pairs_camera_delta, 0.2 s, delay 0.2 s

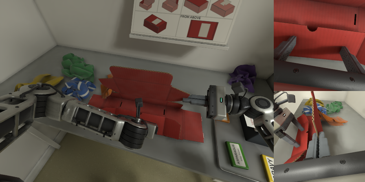R 186 29 457, -93 -11 36, 26 -88 39, 3. L 23 136 520, 15 11 98, 95 25 -18, 101. Base. Head 9 49. Camera 1357, 0 -66 -75

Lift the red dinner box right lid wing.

R: position x=+15 y=-47 z=+42 rotation rx=-20.7 ry=-10.5 rz=-2.4 grip=-3 | L: position x=+1 y=+8 z=+5 rotation rx=-1.6 ry=+0.9 rz=-0.4 grip=-1 | base forward=+0 left=+0 turn_left=+0.0 | head pan=+0.0 tilt=-0.1
